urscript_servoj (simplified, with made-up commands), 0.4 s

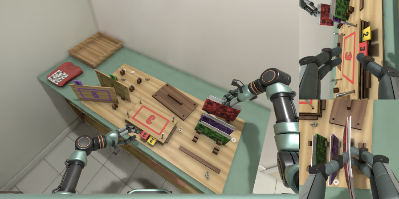R joints 22 33 76 54 -92 23, 554 -388 1019, 18 36 -91, 88 -48 -1, 0, tips 0 -8 145, 12 8 146, -12 7 147. L joints -14 6 91 78 -63 -81, 414 76 938, 38 -85 -37, -35 24 -91, 28, tips 0 23 145, 12 -22 146, -12 -22 146. Torso joints 890. Base. Head 0 54. Camera 125 -1 1641, 58 0 -81, 0 -100 0
right: servoj([0.3871, 0.5837, 1.3289, 0.9375, -1.6030, 0.4067])
right: rq_move(255)
right: set_thumb([0.000, -0.008, 0.145])
right: set_index([0.012, 0.008, 0.146])
right: set_middle([-0.012, 0.007, 0.147])
left: servoj([-0.2436, 0.1103, 1.5941, 1.3663, -1.0979, -1.4090])
left: rq_move(198)
left: set_thumb([0.000, 0.023, 0.145])
left: set_index([0.012, -0.022, 0.146])
left: set_middle([-0.012, -0.022, 0.146])
set_torso([0.890])
set_base([0.000, 0.000, 0.0000])
set_head([0.0000, 0.9490])

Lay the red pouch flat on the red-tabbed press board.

right: servoj([0.3860, 0.5844, 1.3310, 0.9382, -1.6029, 0.4078])
right: set_thumb([0.000, 0.000, 0.141])
right: set_index([0.012, 0.002, 0.144])
right: set_middle([-0.012, 0.000, 0.144])
left: servoj([-0.2473, 0.1116, 1.6092, 1.3643, -1.1007, -1.3975])
left: rq_move(197)
left: set_thumb([0.000, 0.024, 0.145])
set_base([0.000, 0.000, 0.0002])
